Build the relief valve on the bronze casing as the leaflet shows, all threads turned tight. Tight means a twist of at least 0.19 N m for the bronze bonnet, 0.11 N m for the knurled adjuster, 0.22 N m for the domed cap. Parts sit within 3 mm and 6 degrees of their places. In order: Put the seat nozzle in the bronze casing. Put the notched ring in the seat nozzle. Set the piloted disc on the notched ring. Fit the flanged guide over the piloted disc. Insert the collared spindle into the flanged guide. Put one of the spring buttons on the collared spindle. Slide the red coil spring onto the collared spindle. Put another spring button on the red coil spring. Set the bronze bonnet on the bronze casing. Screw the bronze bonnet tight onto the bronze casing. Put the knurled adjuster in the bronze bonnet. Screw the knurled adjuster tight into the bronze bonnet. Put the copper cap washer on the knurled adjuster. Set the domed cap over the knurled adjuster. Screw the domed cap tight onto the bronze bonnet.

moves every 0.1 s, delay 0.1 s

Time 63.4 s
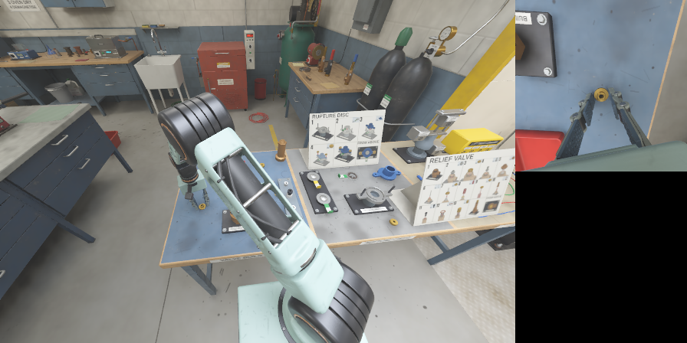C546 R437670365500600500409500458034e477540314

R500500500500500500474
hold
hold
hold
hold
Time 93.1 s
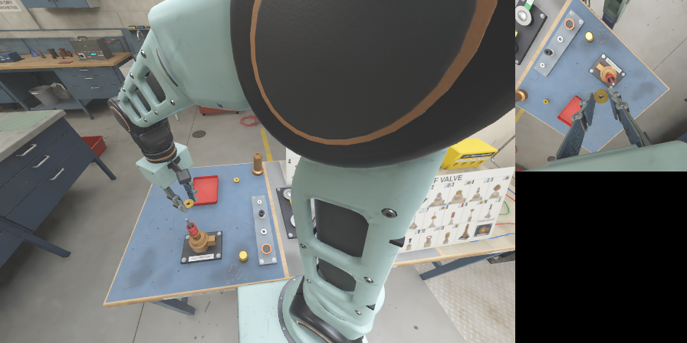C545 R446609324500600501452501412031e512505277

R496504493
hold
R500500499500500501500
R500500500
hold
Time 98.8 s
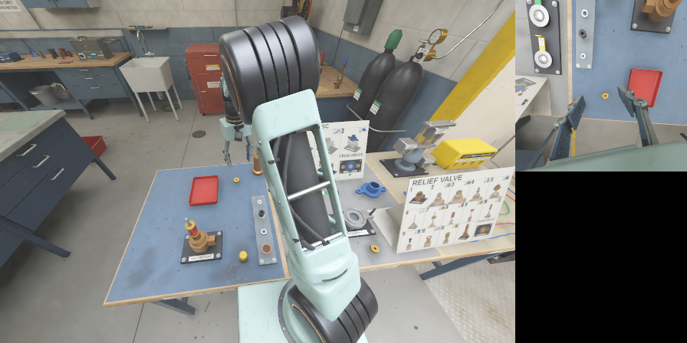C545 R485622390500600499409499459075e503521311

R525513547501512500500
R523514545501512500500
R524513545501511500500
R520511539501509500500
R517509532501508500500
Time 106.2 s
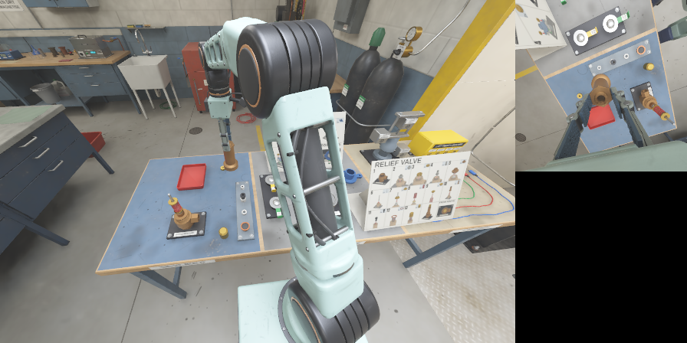C546 R468598385501600501510501401044e508516306

R466476463499466501500
R466476463500467501500
R466476462500467500500
R466477463500467500500
R466480463499467501500
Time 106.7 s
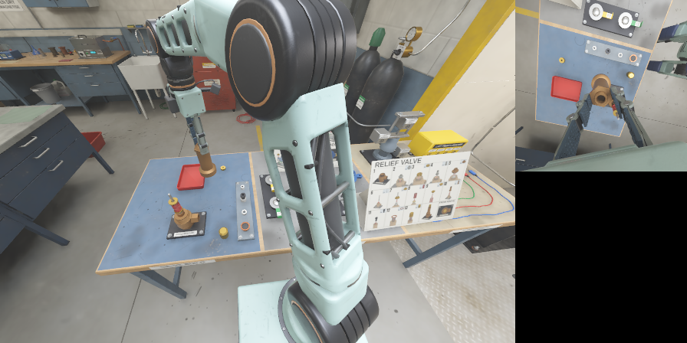C546 R450586365501600501568500427044e507513298

R465482463499467501500
R464486464500466500500
R467493466500467500500
R472500471499467501500
R480505479500467501500
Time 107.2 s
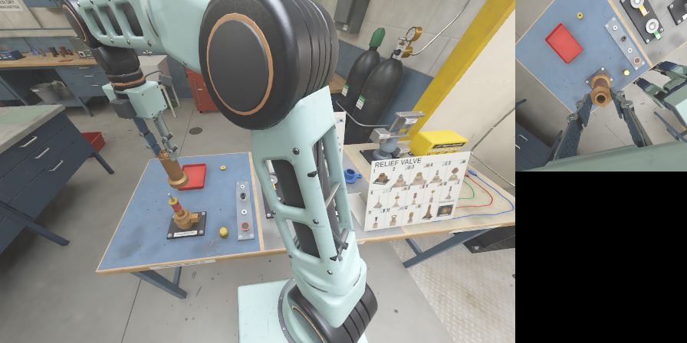C546 R431580346501600500598499482044e502513295

R488508488500467501500
R494510493500467500500e498501500
R499515498500467500500
R500521499499468500500
R501526500500472500500
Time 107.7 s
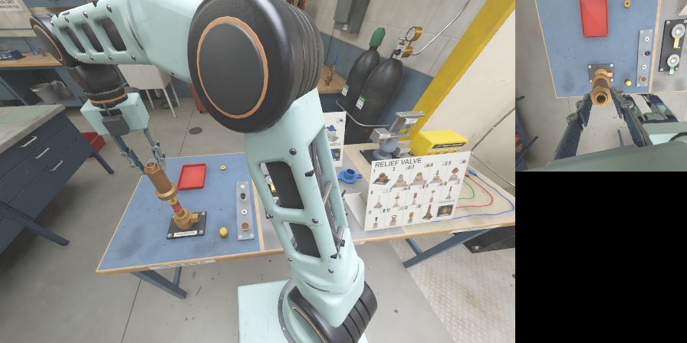C545 R426588341500600500590500543044e502514297

R500528500500477500500
R500521499500485500500
R501514499499491500500
R501505500500495500500
hold
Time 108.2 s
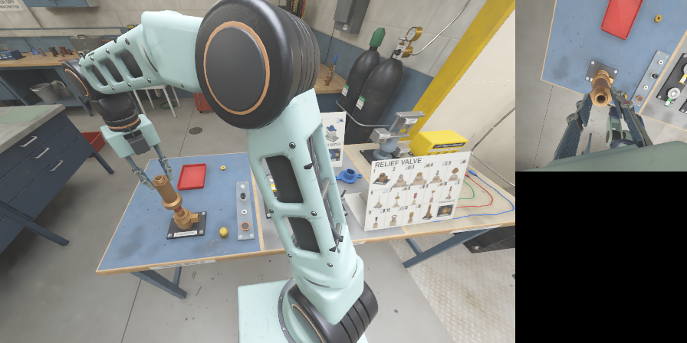C546 R426601341500600500572500569044e502515299

R500497499
hold
hold
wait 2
R501507500500499500500
R501516501500498500500
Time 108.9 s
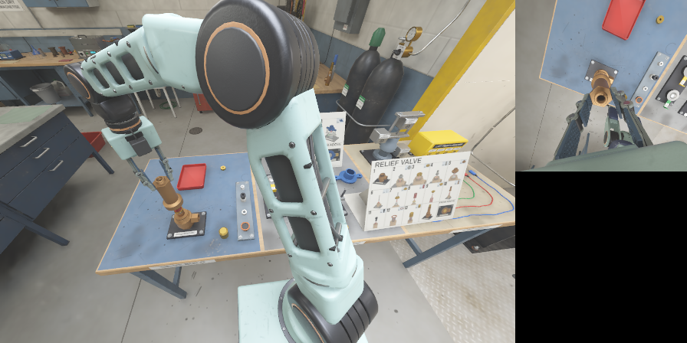C546 R426601341500600500571500570044e501515299

R501522501499497500500
R500523500500497500500
R501523499500497500500
R501521499500497500500
R500516500
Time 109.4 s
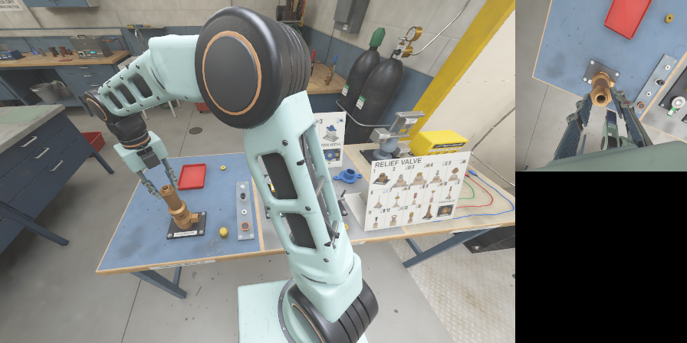C546 R426614341500600500567500574044e500517302

R501511500500499500500
R500506500
R501505500
R500507500
R500508499
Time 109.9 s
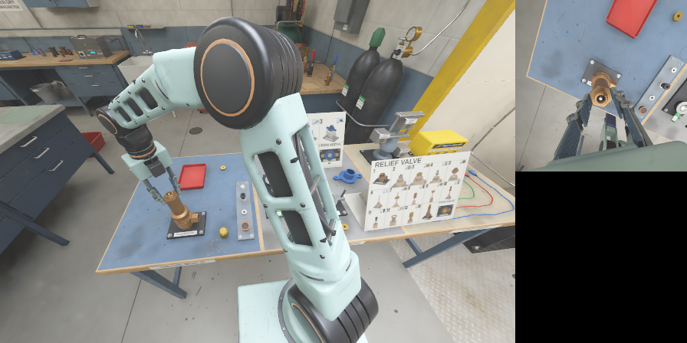C546 R426621342500600500566500575044e499518304

R501504499
R501501500500503500500
R500501500500517500500
R500501500500531500500
R500501500500538500500
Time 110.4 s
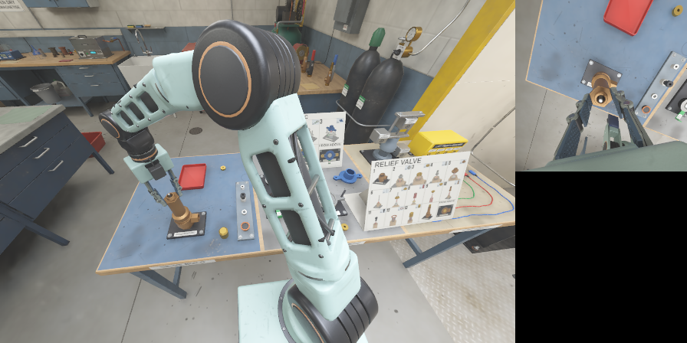C545 R426622342500600500578500563044e497518303

R501500500499538500500e493499491
R501497500499524500500
R501494500500508500500
hold
hold
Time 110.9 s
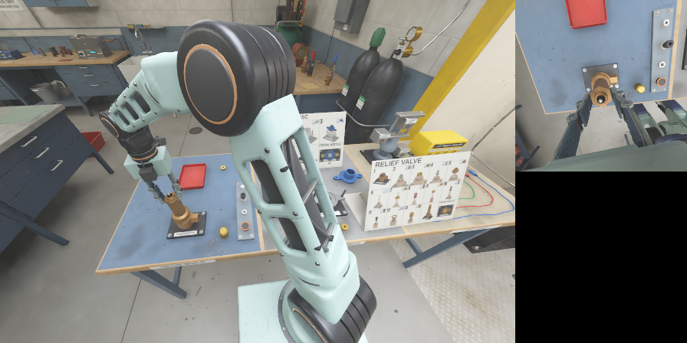C546 R426622341500600500597500524044e496518300

R501496500500507500500
R501498500500517500500
R501499500500532500500
R501499500500545500500
R501499500500552500500
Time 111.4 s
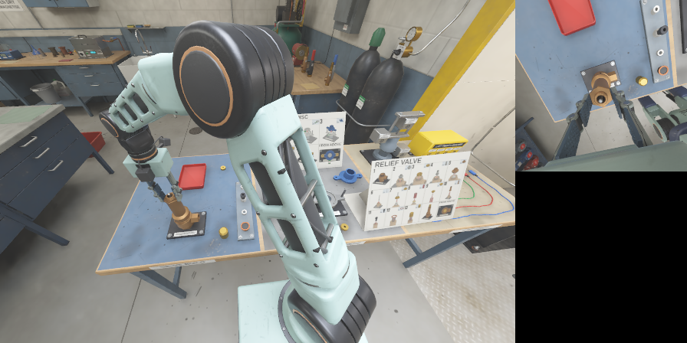C546 R426622342500600500599500489044e495517298

R501499500500553500500
R501499500500552500500
R501499500500552500500
R501499500500553500500
R501499500500553500500
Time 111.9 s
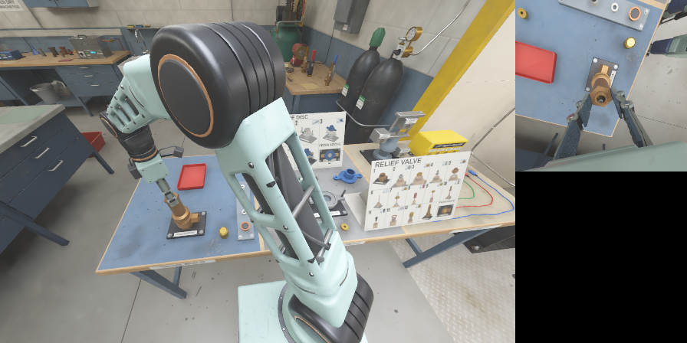C546 R426622342500600500544500410044e492517294

R501499500500552500500e491500490
R501499500499551500500
R501499499499552500500
R501499499499553500500
R501498499499553500500
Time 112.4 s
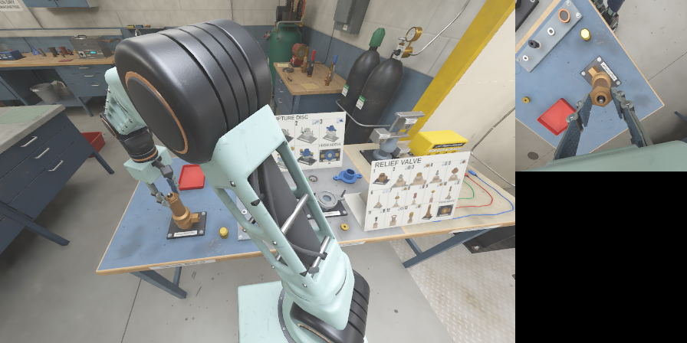C546 R426622342500600501450500413044e488517289

R501498499499553500500
R501498499499552500500
R501498499499553500500e490503490
R501498499499552500500
R501498499500553500500
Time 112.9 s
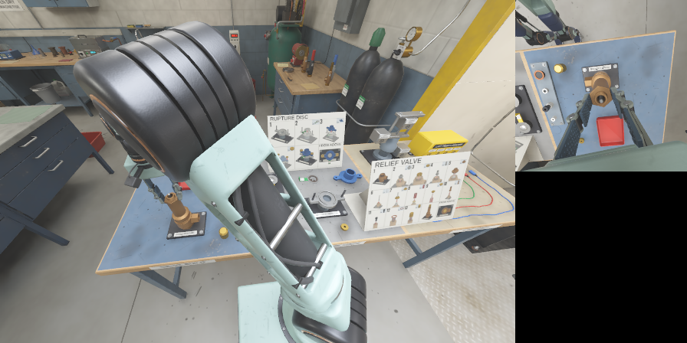C546 R426622342500600500400500495044e484518284

R501498499500552500500
R500498499500553500500
R500498499500553500500
R500498499500553500500
R500498499500553500500
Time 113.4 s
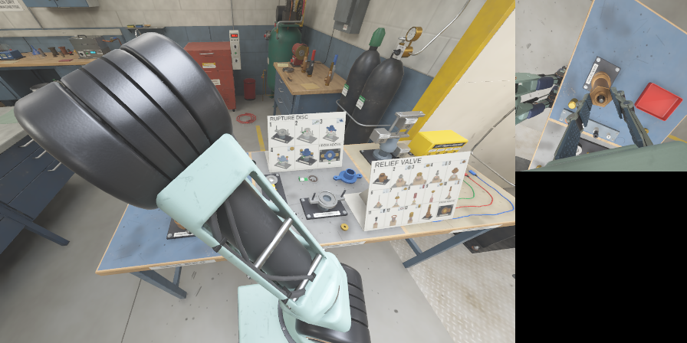C546 R426622342500600500441500580044e480520279

R500498499500553500500e489506488
R500498499500553500500
R500498499500553500500
R500498499500553500500
R500498499500548500500
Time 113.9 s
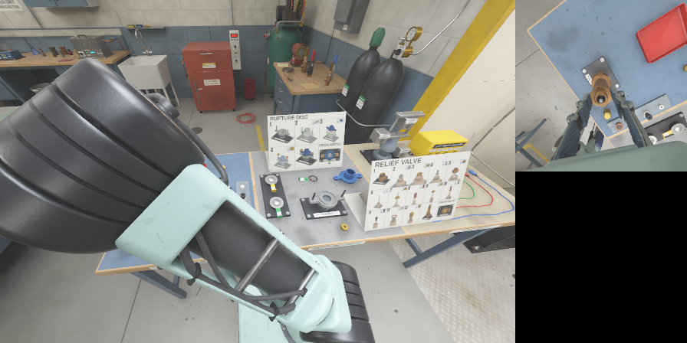C546 R426622341500600500536500593044e474523273

R500498500500529500500
R500498500500511500500
hold
hold
R500500500500500500517
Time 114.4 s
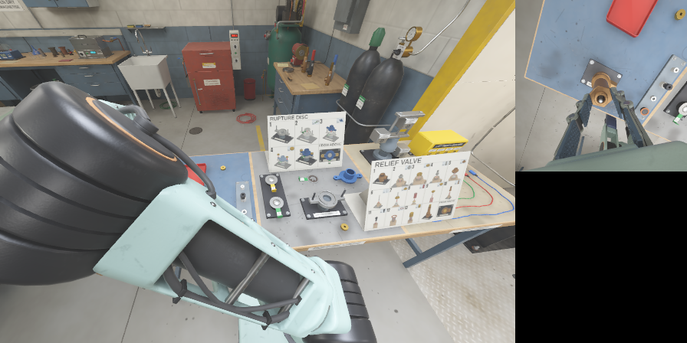C546 R426622342500600500567500574044e473524272

hold
hold
hold
R501500499500496500500
R501500499500477500500
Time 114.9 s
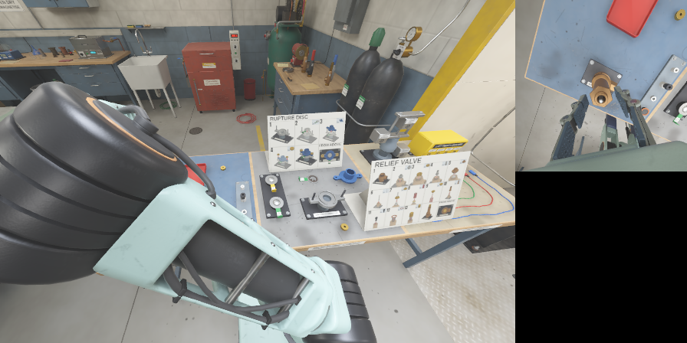C546 R426622342500600500566500575061e473524272

R500500500500457500500
R500500501500447500500
R500500501500446500500
R500499500500446500500e508495509
R500499500500445500500
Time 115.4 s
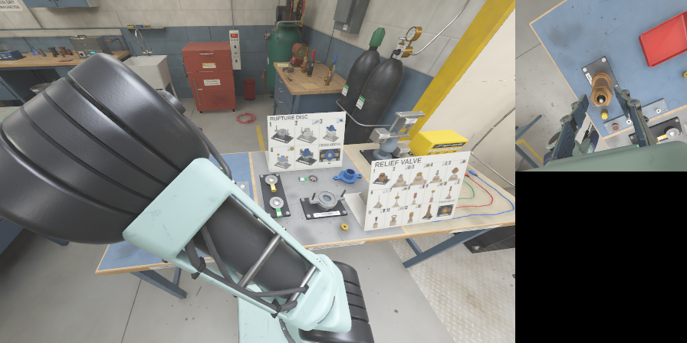C546 R426622342500600500488500599061e478521278

R500500500500446500500
R500500500500446500500
R500500500500445500500
R500500500500446500500
R500500500500446500500
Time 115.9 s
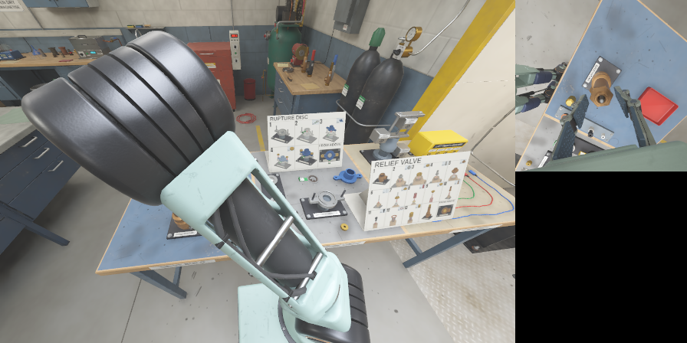C545 R426622342500600500409500542061e483519283

R500500500500445500500
R500500500499446500500e506499507
R500500500499447500500
R500500500500446500500
R500499500500445500500
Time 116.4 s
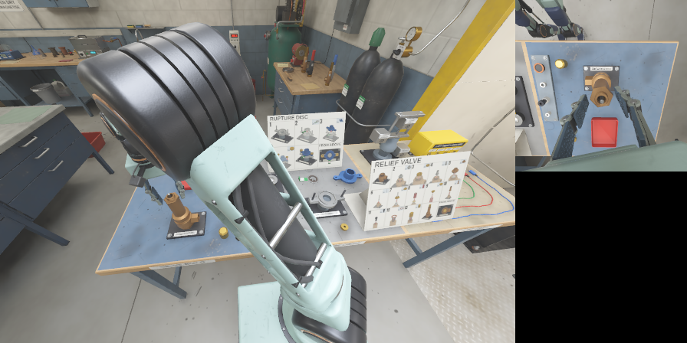C545 R426622342500600500417500444061e487518288

R500500500500446500500
R500500500500445500500
R500500500500446500500
R500500500500446500500
R500500500500446500500
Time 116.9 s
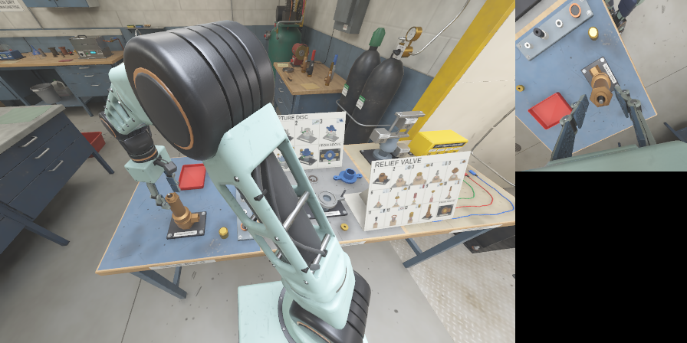C545 R426622342500600500505500400061e491517293

R500500500500446500500e505499506
R500500500500446500500
R500500499500445500500
R501500500500446500500
R501500500500446500500
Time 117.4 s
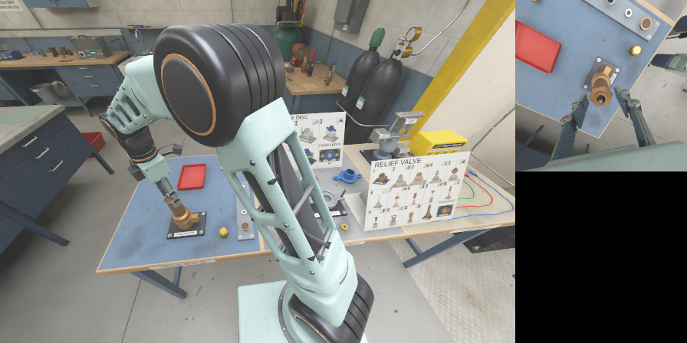C546 R426622341500600500588500453061e494517298

R500500500500446500500
R500500500500446500500
R500500500500446500500e505502508
R500500500500448500500
R499500500500460500500
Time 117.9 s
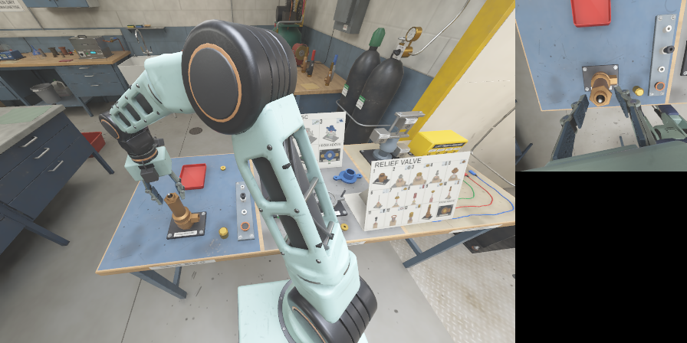C546 R426622341500600500587500550061e497518303

R500501501500476500500
R500501500499488500500
hold
hold
R500500500500501500470
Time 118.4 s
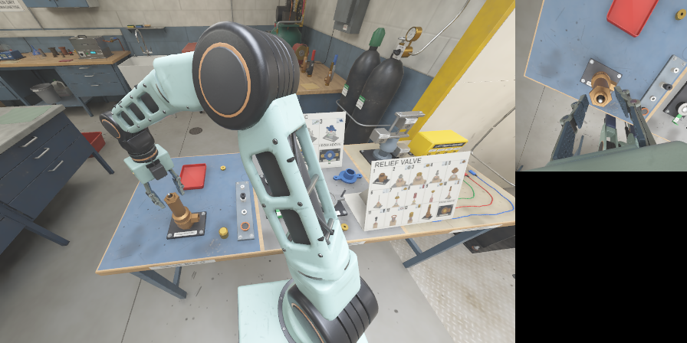C546 R426623341500600500566500575061e498519304

hold
hold
hold
hold
hold
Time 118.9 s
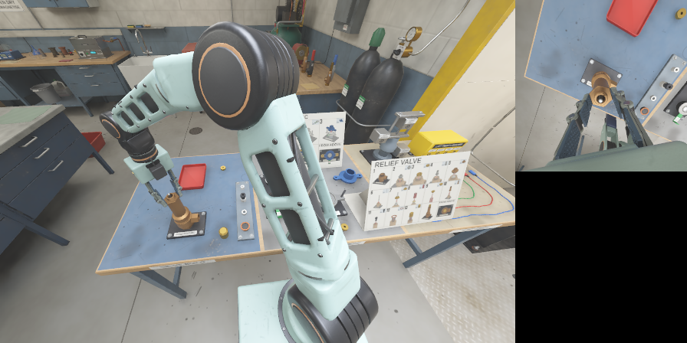C545 R426623342500600500567500575044e498519304

R500500500500504500500
R500500500500523500500
R500500500500544500500
R500500500500553500500
R500500500500555500500
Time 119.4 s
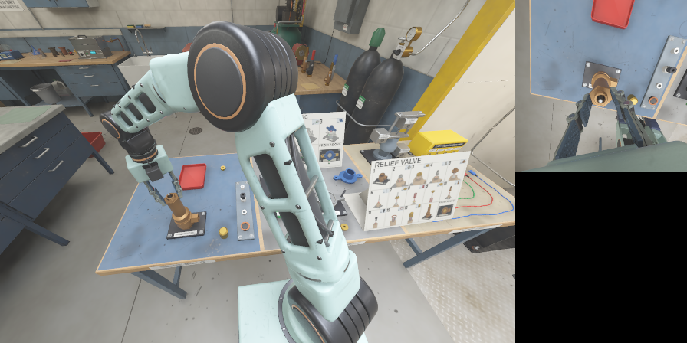C545 R426623341500600500592500539044e496518302

R500500500500556500500e492498487
R500500500500556500500
R501500500500556499500
R501499500500555499500
R501499500500556499500
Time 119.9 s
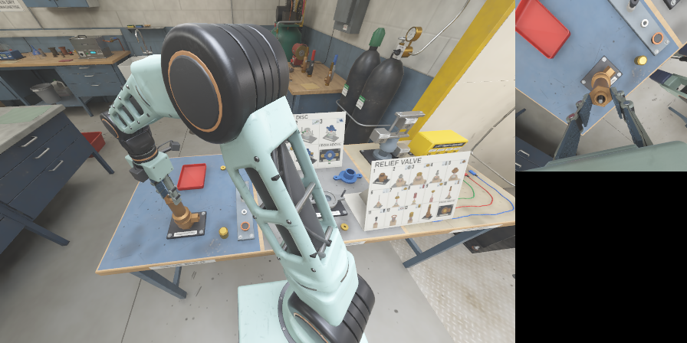C546 R426623341499600500580500440044e493517296

R501499500500556499500
R501499500500555499500
R501499500499555499500
R501499500499555499500e491500490
R501499499499555500500
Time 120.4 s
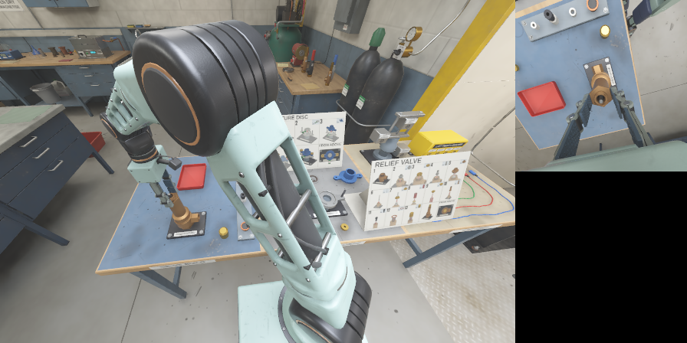C546 R426623342500600501487500401044e489517291

R501499499499555500500
R501499499499555500500
R501499499499555500500
R501499499499556500500
R501499499499555500500
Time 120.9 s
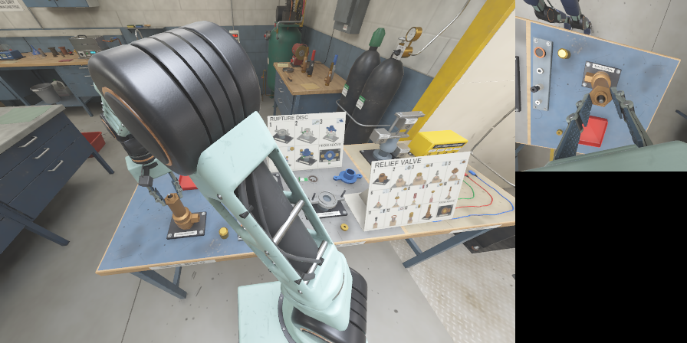C546 R426623342500600501408500462044e485518286

R501499499499555500500e491503489
R501499498499556500500
R500499498500556500500
R500499498500555500500
R500499499500555500500
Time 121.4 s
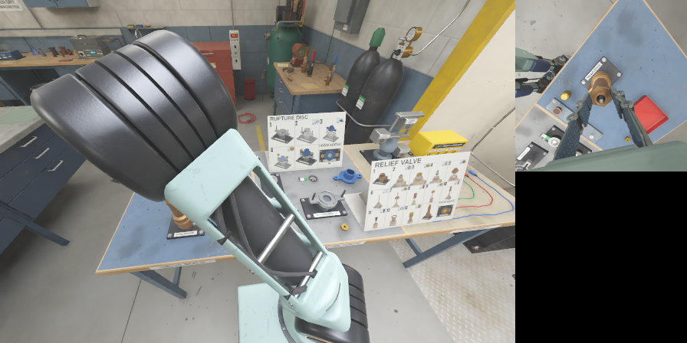C546 R426623342500600500421500561044e481520281

R500499499500555500500
R500499499500556500500
R500499499500555500500e489506487
R500499499500556500500
R500498499500556500500
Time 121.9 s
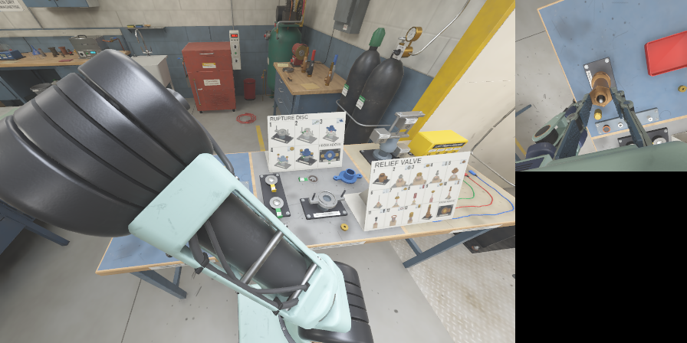C546 R426623342500600500513500599044e475522275

R500498500500551500500
R500498500500532500500
R500498500500511500500
hold
hold
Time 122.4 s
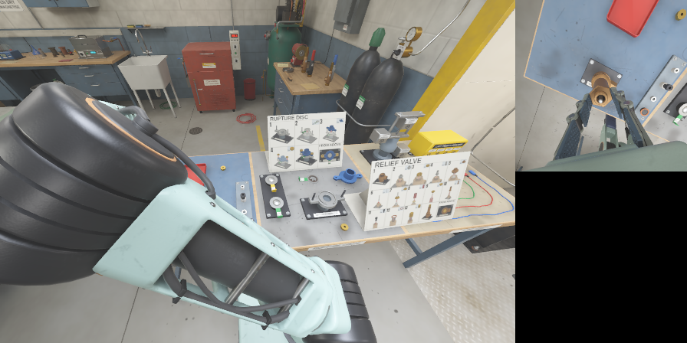C546 R426623341500600500567500575044e473524272

hold
hold
R499497500
hold
R499496500
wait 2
R499496500500500500517
hold
R501499500
hold
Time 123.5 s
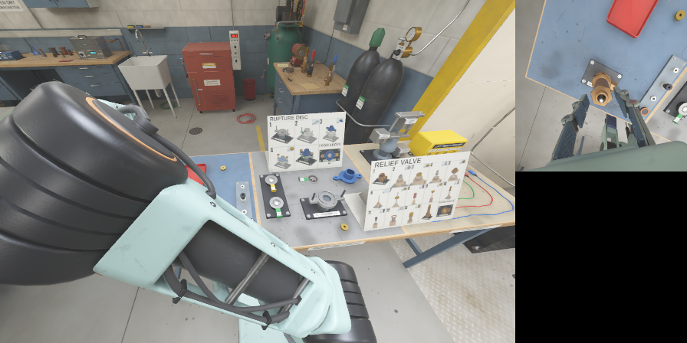C545 R426622342500600500567500575061e473524272

R501501500500488500500
R500501499500466500500
R500500500500451500500
R500499501500446500500
R500500500500446500500
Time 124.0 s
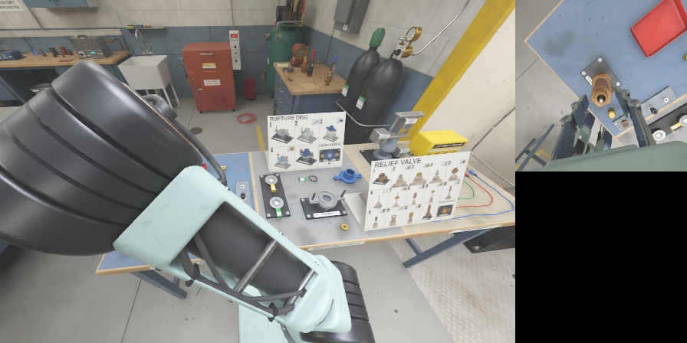C546 R426622342500600500509500600061e477522276

R500500499500445500500e508496508
R500500500500446500500
R500500500500446500500
R500499501500445500500
R500500500500445500500
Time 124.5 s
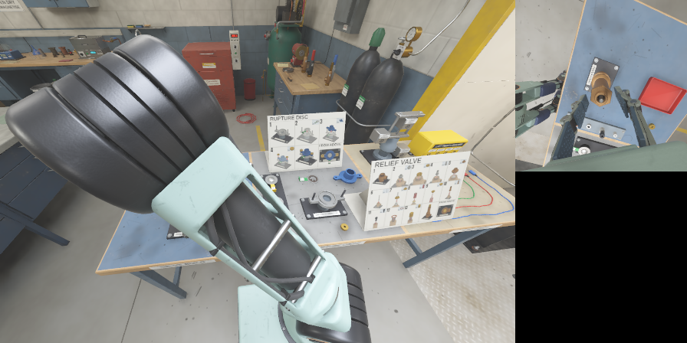C546 R426622342500600500419500559061e481519282

R500500500500446500500
R500500500500446500500
R500500500500446500500
R500500500500445500500
R500500500499446500500e505499507
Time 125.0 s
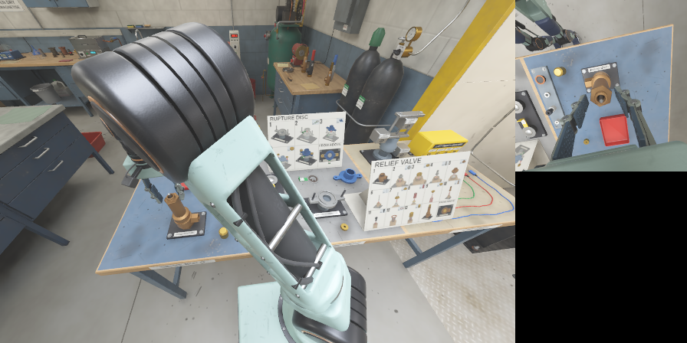C546 R426622342500600501408500462061e486518287

R500499500499446500500
R500500500500446500500
R500500500500445500500
R501500500500446500500
R500500500500446500500
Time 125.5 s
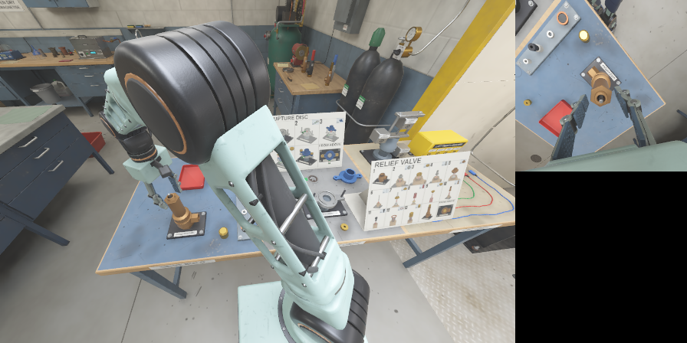C546 R426622342500600500485500401061e489517292

R500500500500447500500
R500500500500445500500
R500500500500446500500
R500500500500447500500e505500506
R500500500500445500500
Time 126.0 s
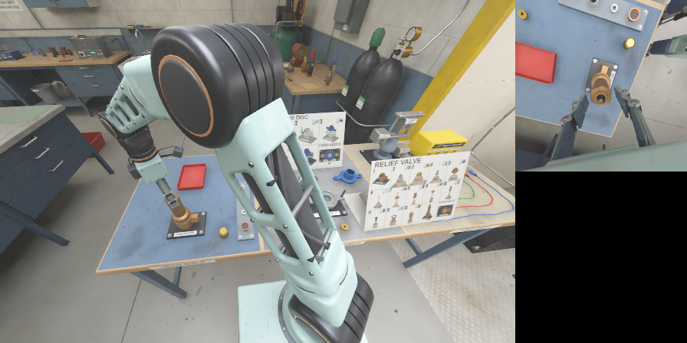C546 R426622342500600500576500435061e493517296

R500500500500446500500
R500500500500445500500
R500500500500446500500
R500500500500446500500
R500500500500446500500
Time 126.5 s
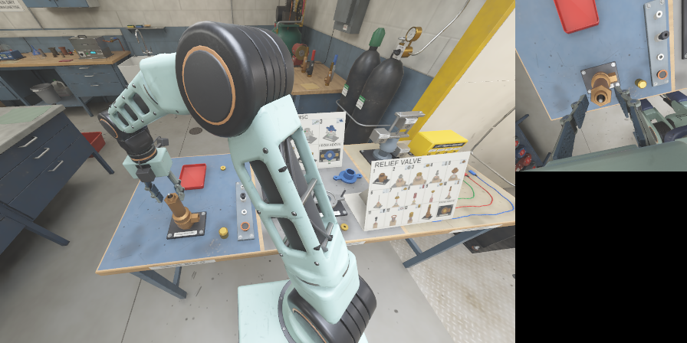C545 R426622342500600500595499531061e496518301

R500501500499453500500e504501506
R500502500499468500500
R500502500500483500500
hold
hold
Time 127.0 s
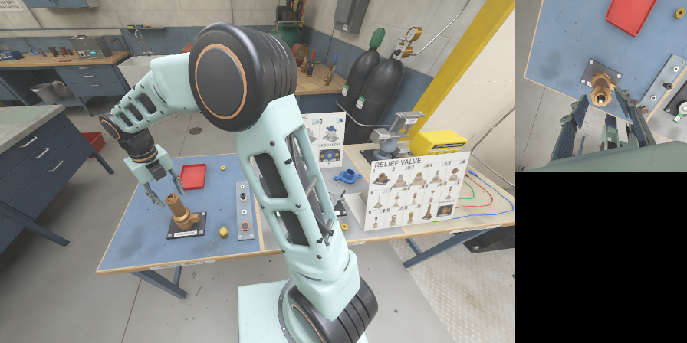C546 R426623342501600500566500575061e497519304

R500499500500500501500
hold
R500500500500500500500
hold
R499500500500500500470
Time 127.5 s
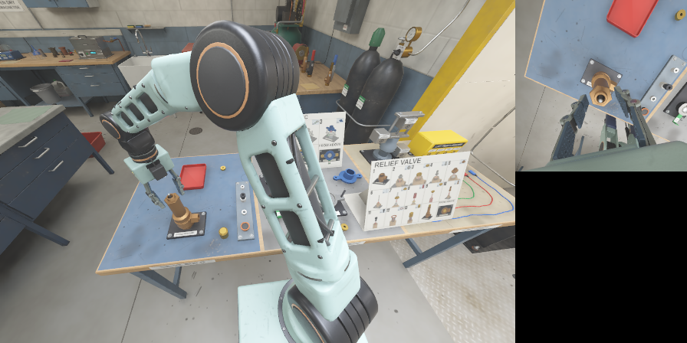C546 R426623342500600500566500575061e498519304

R500500500
hold
hold
hold
hold
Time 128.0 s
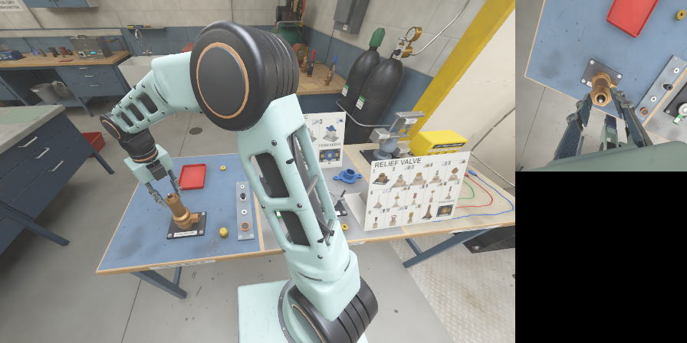C546 R426623342500600500566500575044e498519304

R500500500500504500500
R500500500500523500500
R500500500500544500500
R500500500500554500500
R500500500500555500500
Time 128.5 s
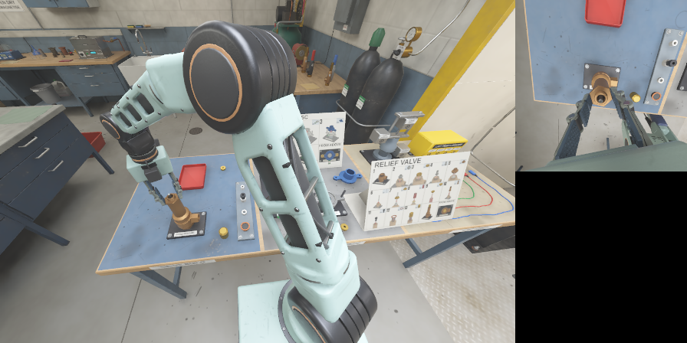C545 R426623342500600500596500530044e496518301

R500500500500556500500
R500500500499555500500
R500500500499556500500
R500500500500555500500
R500500500500555500500
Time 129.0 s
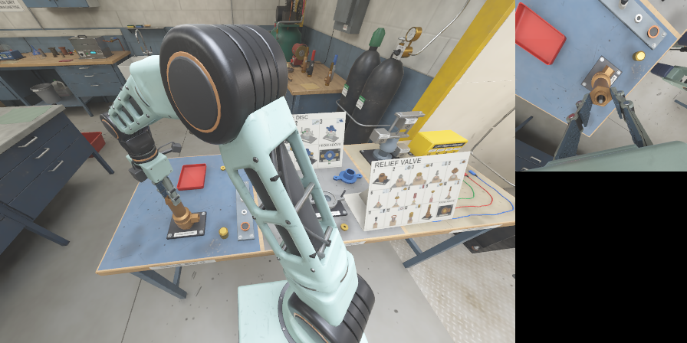C546 R426623342500600500573500432044e493517296

R500499500500556500500e492500488
R501499500500554500500
R501499500500555500500
R501499500500556500500
R501499500499555500500
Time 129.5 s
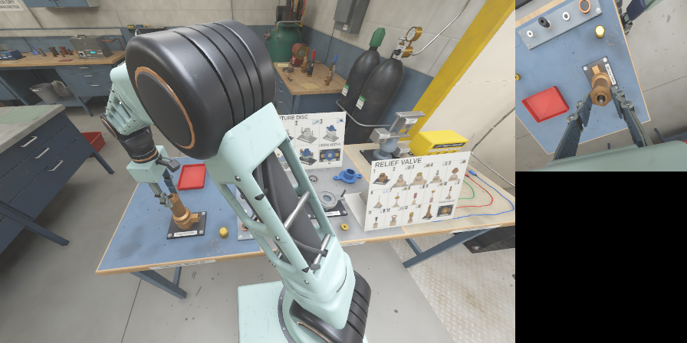C546 R426623342500600500478500403044e489517291

R501499500499556500500
R500499500499556500500
R500499499499555500500e491502490
R500499499499555500500
R500499499499555500500
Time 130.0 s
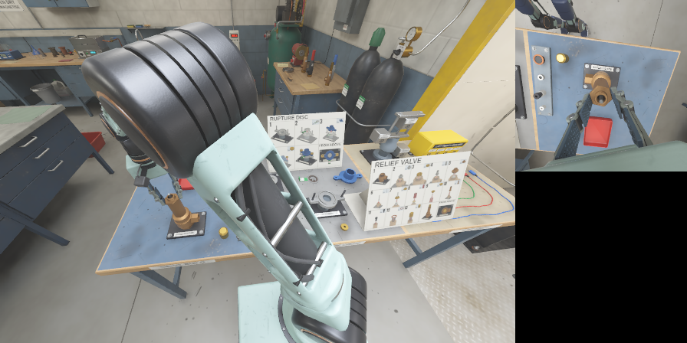C546 R426623342500600500405500470044e485518286

R500499499500556500500
R500499499500556500500
R500499499500556500500
R500499499500555500500e491504489
R500499499500555500500
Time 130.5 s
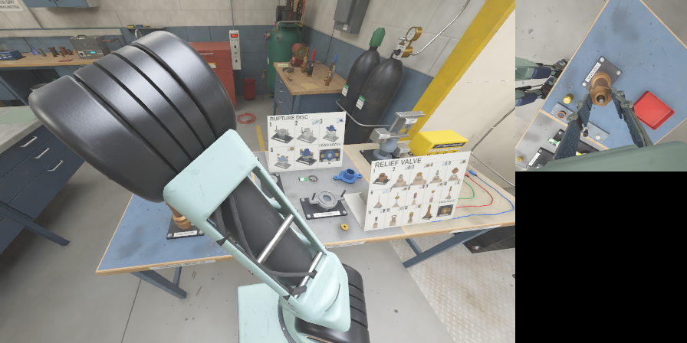C546 R426623342500600500427500568044e481520281

R500499499500555500500
R500499499500554500500
R500499499500556500500
R500499500500555500500e488507487
R500499500500548500500
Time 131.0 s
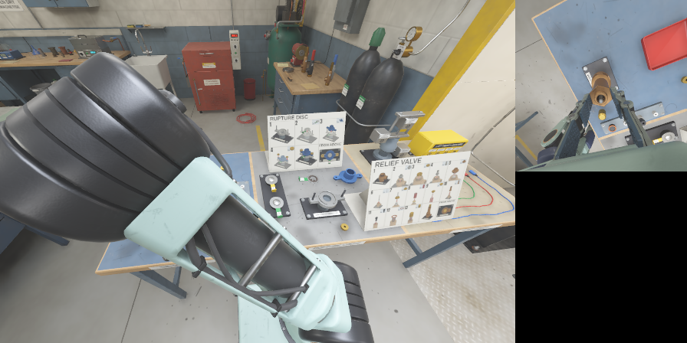C546 R426623342500600500522500598044e475522275

R500498500500542500500
R500498500500535500500
R500498500500528500500
R500498500500517500500
hold
